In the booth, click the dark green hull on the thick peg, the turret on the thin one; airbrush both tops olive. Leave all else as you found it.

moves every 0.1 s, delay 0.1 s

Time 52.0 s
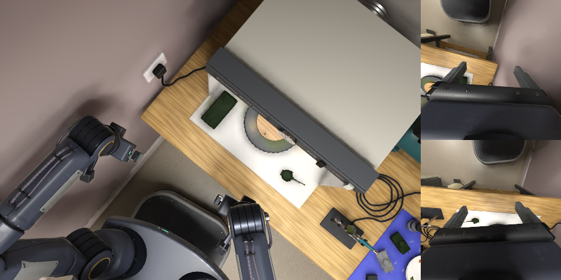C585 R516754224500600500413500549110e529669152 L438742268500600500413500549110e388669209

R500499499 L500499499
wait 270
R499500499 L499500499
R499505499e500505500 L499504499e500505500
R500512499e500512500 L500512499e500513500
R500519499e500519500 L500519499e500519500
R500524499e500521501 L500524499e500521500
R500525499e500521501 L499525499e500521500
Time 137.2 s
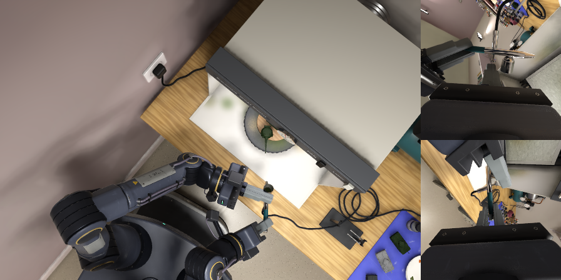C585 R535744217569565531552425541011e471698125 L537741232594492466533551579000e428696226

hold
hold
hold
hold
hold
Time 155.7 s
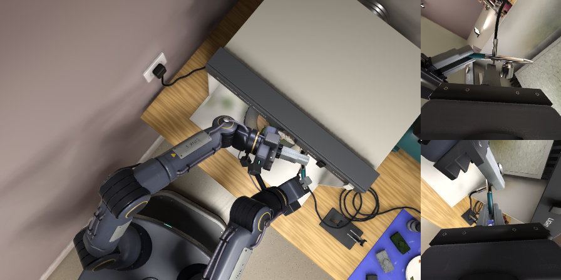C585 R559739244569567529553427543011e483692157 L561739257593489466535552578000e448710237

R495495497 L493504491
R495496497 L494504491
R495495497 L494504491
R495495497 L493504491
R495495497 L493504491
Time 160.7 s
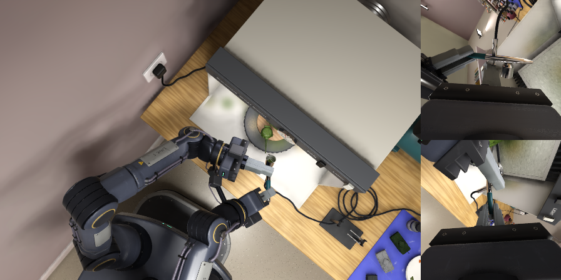C585 R536741237569566529553427543011e471695146 L538741250593489466535552578000e432701233

hold
hold
hold
R500494503
R501494503 L500503497
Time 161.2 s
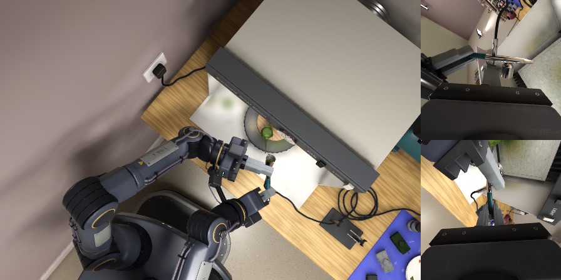C585 R536741237569566529553427543011e471695146 L538741250593489466535552578000e432701233

R503494505 L501503499
R504494506 L503503500
R505494507 L504503501
R505494507 L504503501
R505494507 L504503501
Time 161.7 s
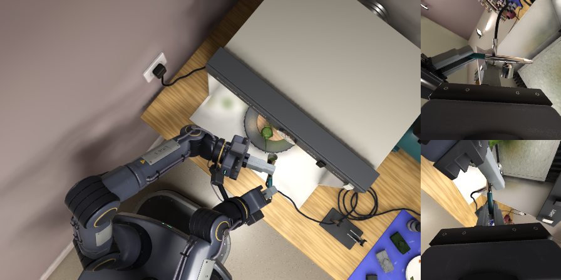C585 R538741238569567529553427543011e472695148 L539741251593489466535552578000e433701234

R505494508e504499504 L504502502
R506494508e504499504 L504502502
R506494508 L505502502
R506494507 L505502501
R506494507 L504502501
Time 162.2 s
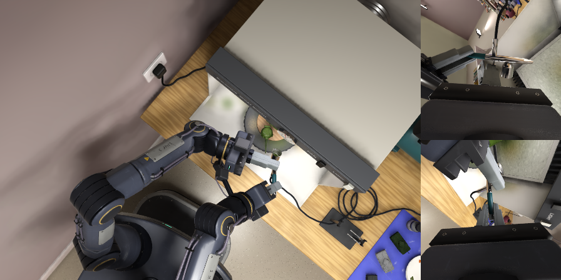C585 R541740241569566529553427543011e474694151 L542740254593489466535552578000e436703235

R506494508 L504502501
R506494508 L504502502
R506494508 L505502502
R506494507 L505503501
R506494507 L504503501
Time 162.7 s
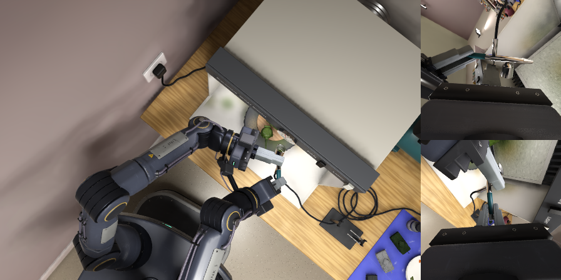C585 R543740244569566529553427543011e475694154 L545740257593489466535552578000e438704236

R505494507 L504502501
R506494508 L504502502
R506494508 L505502502
R506494508 L505503501
R506494507 L504502501
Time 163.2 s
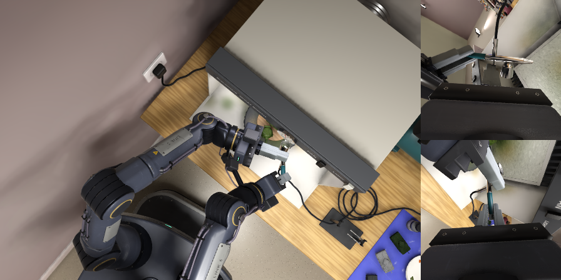C585 R546739247569567529553427543011e476694157 L548740260593489466535552578000e440706238

R505493507 L504502501
R506494507 L504502501e508504500
R506494508 L505503502
R506494508 L505502502
R506494508 L504502502
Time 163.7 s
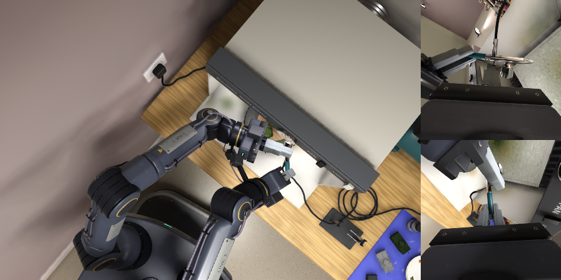C585 R549739249569567529553427543011e478694161 L551739262593489466535552578000e443708238

R506494508 L504502501
R506493507 L505502501
R506493507 L505502501
R506494508 L504503502
R506494508 L504503502
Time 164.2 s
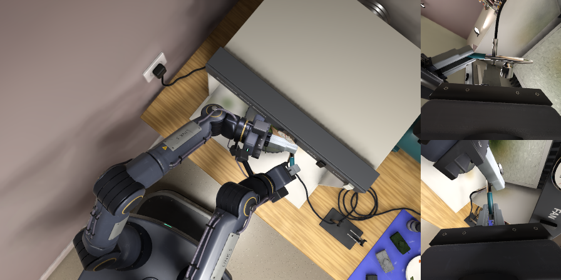C585 R552738252569567529553427543011e479695164 L554739265593489466535552578000e446710240

R505494507 L504502501
R506494507 L504502500
R505494506 L504503500
R505494504 L503503498
R503494503e504498500 L502503497
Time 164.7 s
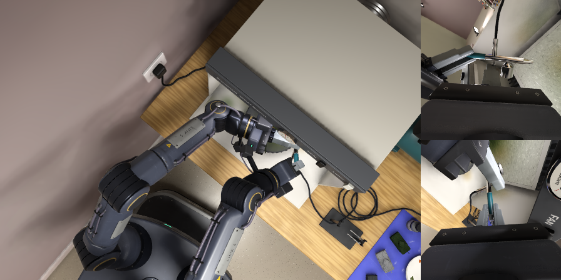C585 R555738255569567529553427543011e480695167 L556738268593489466535552578000e448712241

R503494501e503498499 L502503495
R503495501 L502503495
R503495501 L501503495
R502494500 L501503494
R503494500 L502503494
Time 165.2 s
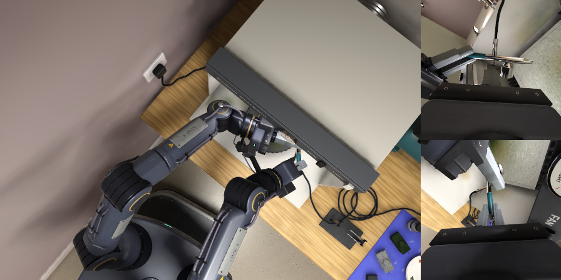C585 R556738255569566529553427543011e482694167 L558738267593489466535552578000e449712241

R503495500 L502504494
R503495501 L502504495
R502495500 L501503494
R502494500 L501503494
R502494500 L501503494
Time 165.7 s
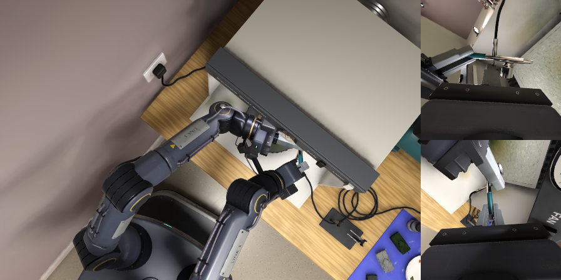C585 R557738253569567529553427543011e482694166 L559738266593489466535552578000e449712240

R503495501 L502504495
R503495501 L502504495
R503495501 L501503495
R502494500 L501503495
R502494500 L501503494
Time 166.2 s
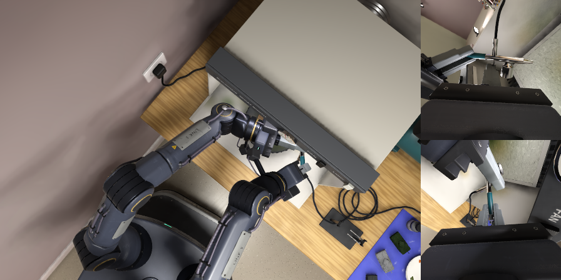C585 R559738253569567529553427543011e483694166 L560738265593489466535552578000e450712240

R502495501 L501504495
R503495501 L501504495
R503495501 L502503495
R503494500 L502503494
R502494500 L501503494
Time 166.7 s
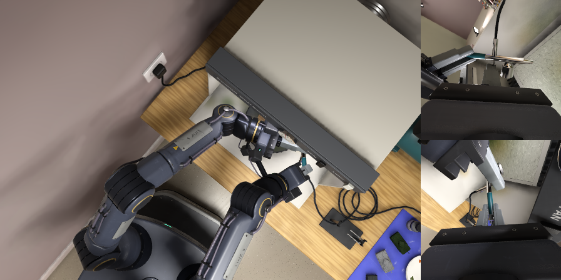C585 R560738252569567529553427543011e483694165 L561738265593489466535552578000e451713240

R502494500 L501503494
R502495501 L501503495
R503495501 L501504495
R503495500 L501504494
R503494500 L502503494
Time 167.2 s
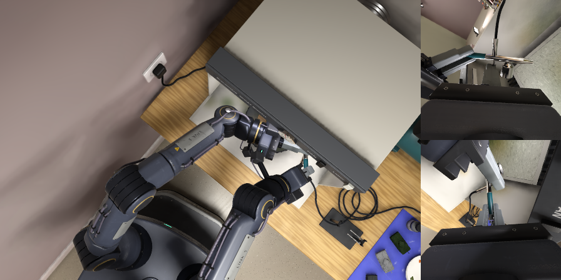C585 R561739251569567529553427543011e484693165 L563739264593489466535552578000e451713240

R503494500 L501503494
L501504495
R502495500 L501504494
R502495500 L501504495
R502494500 L501503495
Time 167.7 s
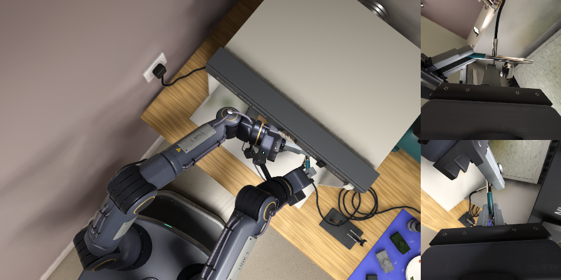C585 R562739250569567529553427543011e484693164 L564739263593489466535552578000e452713239

R502494501 L501503495
R502495501
L500504495
hold
hold
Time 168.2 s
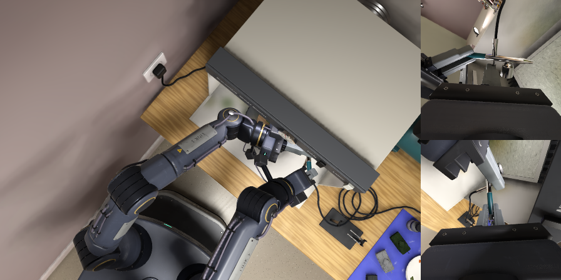C585 R563739249569566529553427543011e485693164 L565739262593489466535552578000e452713239

hold
hold
hold
R500494502
R499494501 L498503495
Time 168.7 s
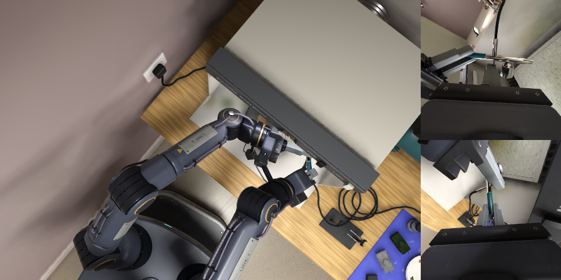C585 R563739249569567529553427543011e485693164 L565739262593489466535552578000e452713239

R498495500 L496504494
R496495499 L495504493
R496495498 L495504492
R495495497 L494504491
R495495497 L494504491
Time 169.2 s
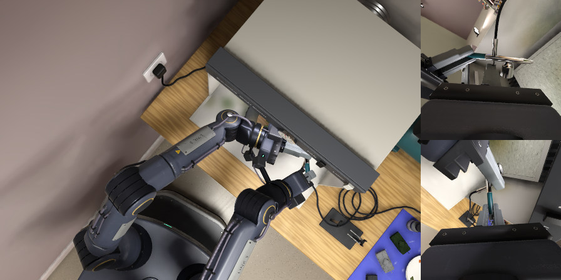C585 R562739248569567529553427543011e484693162 L563739261593489466535552578000e451712239

R495495497 L494504491
R495495497e499499492 L493504491
R495495497 L493504491
R495495497 L494504491
R495495497 L494504491
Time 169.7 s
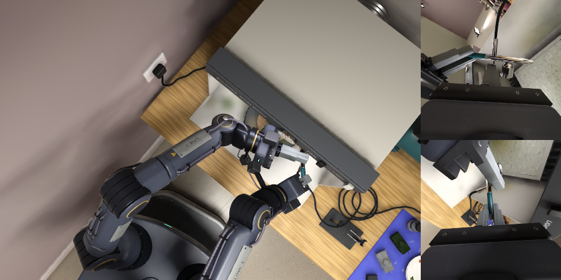C585 R559739245569567529553427543011e483692158 L560739258593489466535552578000e449710237

R494495497 L493504491
R494495497 L493504491
R495495497 L494504491
R495496497 L494504491
R495496497 L494504491
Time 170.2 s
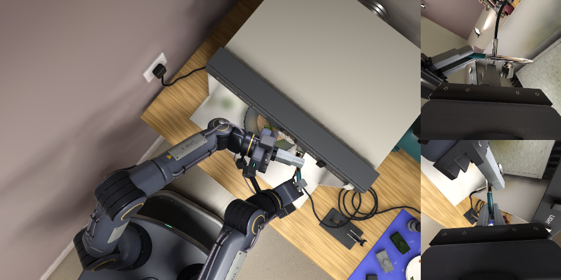C585 R556739242569566529553427543011e481692155 L558739255593489466535552578000e446708236

R495495497 L493504491
R495495497 L493504490
R495495496 L494504490
R495495497 L494504490
R495495497 L494504491
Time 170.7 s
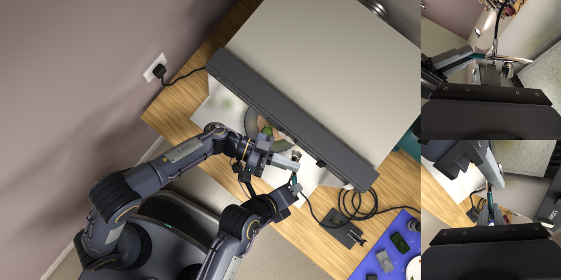C585 R553740239569567529553427543011e480692152 L555740252593489466535552578000e444706235

R495495497 L493504491
R495495497 L493504491
R495496497 L494504491
R495496497 L494504491
R494495497 L493504491
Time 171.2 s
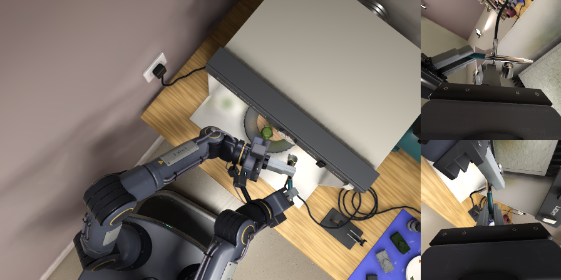C585 R550740237569567529553427543011e478693149 L552740250593489466535552578000e441704234

R494495496 L493504490
R495495497 L494504491
R495495497e498501492 L494504491
R495495497 L494504491
R495495497 L494504491
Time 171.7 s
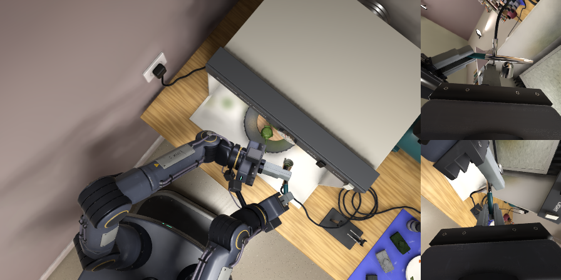C585 R548740234569567529553427543011e477693145 L549741247593489466535552578000e439703233

R494496497 L493504491
R494496497 L493504491
R495495497 L494504491
R496495498 L495504492
R497495499 L496504493
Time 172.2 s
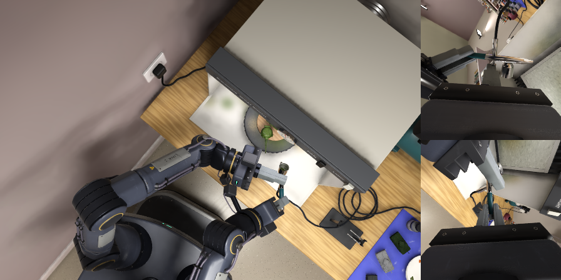C585 R545741231569566529553427543011e475694142 L546741244593489466535552578000e437702232

R498495500
L498502496
L499501498e502499497
L500497500
L501495501
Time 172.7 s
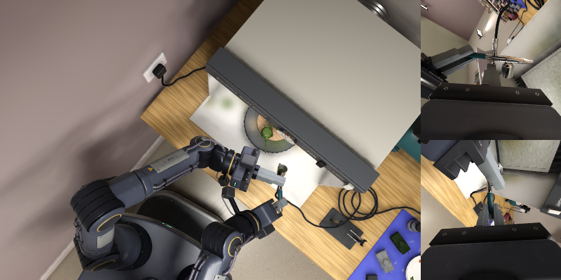C585 R544741230569566529553426543011e475694141 L546741243593489466535553578000e436701231

L501493503
L501492504
L501492503
L501494502
hold
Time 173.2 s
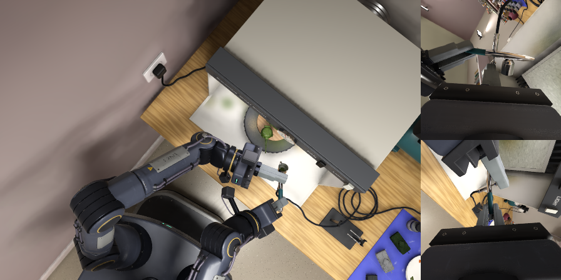C585 R544740231570565531552425541011e474694141 L546737245593490465535553578000e436701231

hold
hold
hold
hold
hold
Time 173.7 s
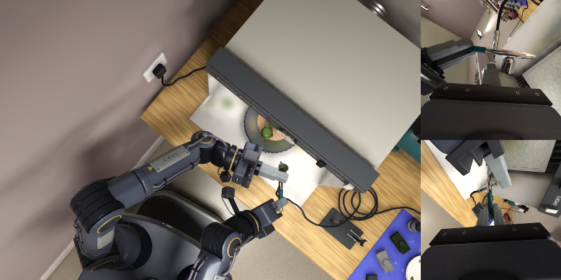C585 R544740231570565531552425541011e474694141 L547737246593490465535553578000e436701231

hold
hold
hold
hold
hold
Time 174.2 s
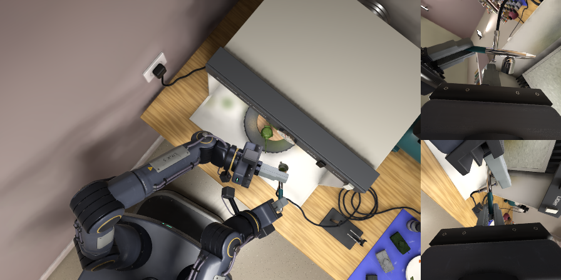C585 R544740231570565531552425541011e474694141 L547737246593490465535553578000e436701231

hold
hold
hold
hold
hold
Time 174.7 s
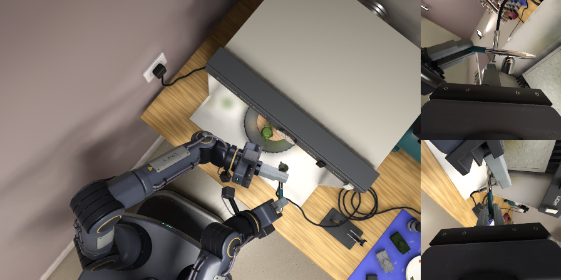C585 R544740231570565531552425541011e474694141 L547737246593490465535553578000e436701231

hold
hold
hold
hold
hold
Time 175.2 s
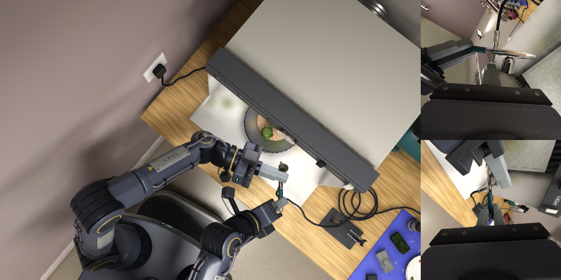C585 R544740231570565531552425541011e474694141 L547737246593490465535553578000e436701231

hold
hold
hold
hold
hold
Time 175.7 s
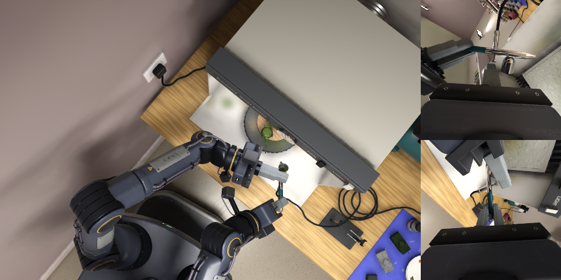C585 R544740231570565531552425541011e474694141 L547737246593490465535553578000e436701231

hold
hold
hold
hold
hold
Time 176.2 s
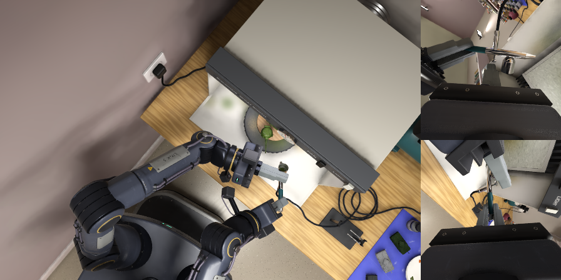C585 R544740231570565531552425541011e474694141 L547737246593490465535553578000e436701231

hold
hold
hold
hold
hold
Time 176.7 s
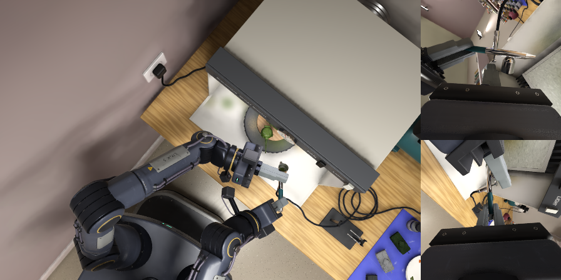C585 R544740231570565531552425541011e474694141 L547737246593490465535553578000e436701231

hold
hold
hold
hold
hold
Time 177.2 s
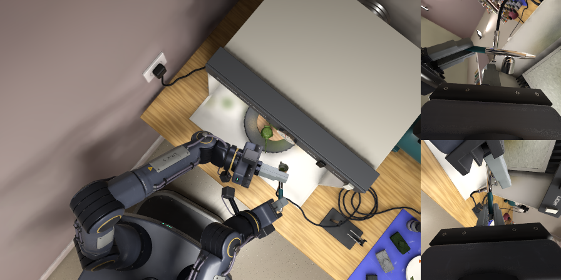C585 R544740231570565531552425541011e474694141 L547737246593490465535553578000e436701231

hold
hold
hold
hold
hold
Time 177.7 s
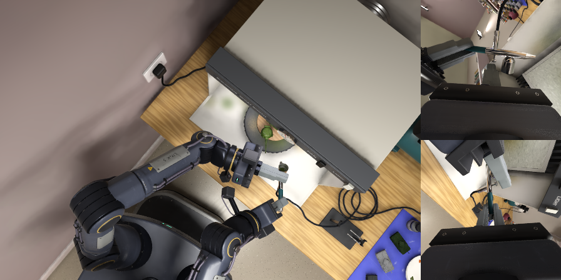C585 R544740231570565531552425541011e474694141 L547737246593490465535553578000e436701231

hold
hold
hold
hold
hold
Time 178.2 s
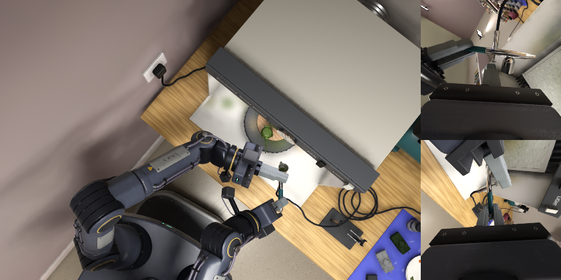C585 R544740231570565531552425541011e474694141 L547737246593490465535553578000e436701231

hold
hold
hold
hold
hold
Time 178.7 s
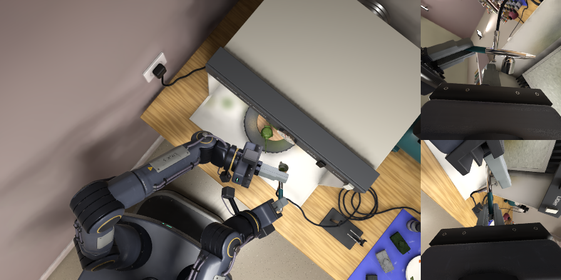C585 R544740231570565531552425541011e474694141 L547737246593490465535553578000e436701231

hold
hold
hold
hold
hold
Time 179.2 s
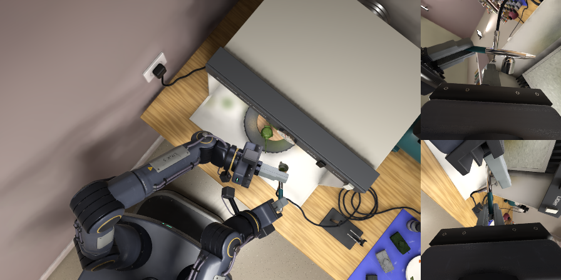C585 R544740231570565531552425541011e474694141 L547737246593490465535553578000e436701231

hold
hold
hold
hold
hold
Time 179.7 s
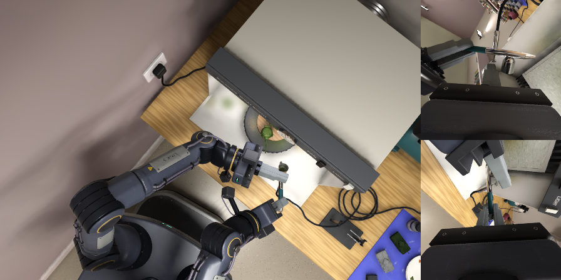C585 R544740231570565531552425541011e474694141 L547737246593490465535553578000e436701231

hold
hold
hold
hold
hold
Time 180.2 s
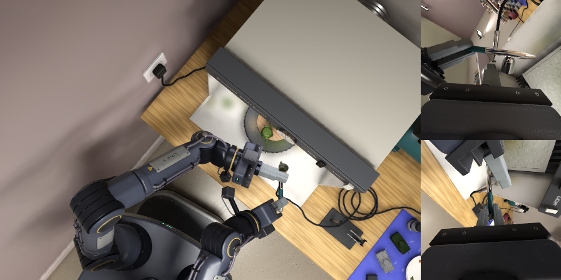C585 R544740231570565531552425541011e474694141 L547737246593490465535553578000e436701231

hold
hold
hold
hold
hold
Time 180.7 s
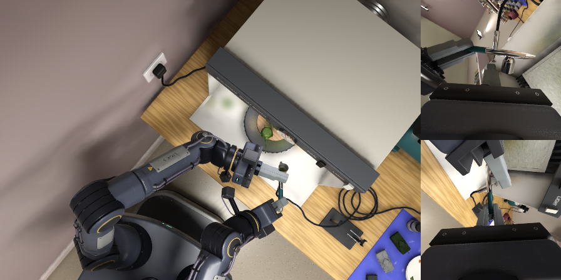C585 R544740231570565531552425541011e474694141 L547737246593490465535553578000e436701231

hold
hold
hold
hold
L497499500
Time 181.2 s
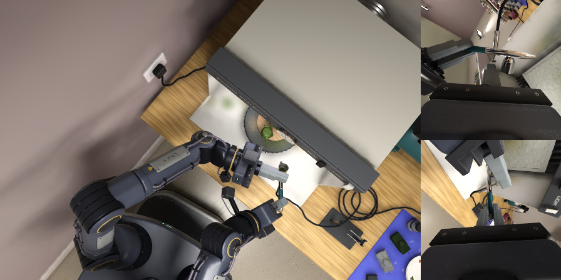C585 R544740231570565531552425541011e474694141 L547737246593490465535553578000e436701231

L493499502
L487499505
L482500507
R501500497501499500500 L479501510501499501500
R504502493501497500500 L478502514503498503500
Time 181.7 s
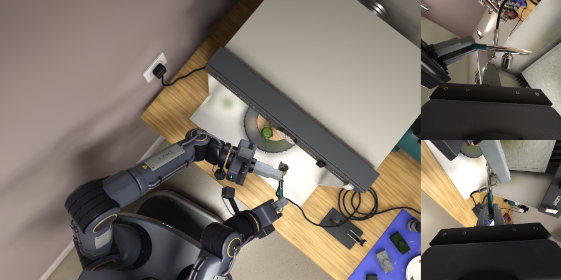C585 R544740231570565531552425541011e474694141 L542737248593490465535553578000e433700231

R509504487502495501500 L482503515505497506500
R513506481503493501500 L486504516507495508540
R518509474505490501500 L491506517509494510540
R520511470505488502500 L494506518509494512540
R523514467505487502500 L495507519510493513540
